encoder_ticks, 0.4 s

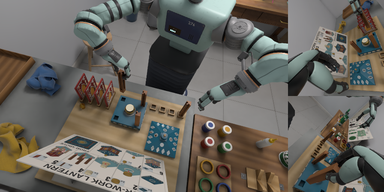R joints 78 48 -32 93 138 -110 4, 505 -98 1048, 0 0 -100, -5 100 0, 17, tips 14 25 105, 18 54 106, 3 55 105. L joints 77 84 -33 113 127 -92 40, 484 233 1105, 0 0 -100, -77 64 0, 39, tips 12 -14 105, 18 -65 106, 3 -65 106. Torso joints 195. Base. Camera 807 140 1543, -46 -20 -87, -50 86 7
2939,2594,1684,3111,3614,793,2093,17,14,25,105,18,54,106,3,55,105,2923,3000,1672,3335,3491,1007,2499,39,12,-14,105,18,-65,106,3,-65,106,195,0,0,2048

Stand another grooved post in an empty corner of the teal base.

2867,2547,1674,3077,3614,760,1942,2,13,29,104,18,51,105,3,53,106,2922,3000,1672,3336,3490,1008,2499,39,12,-13,105,18,-65,106,3,-65,105,195,0,0,2048
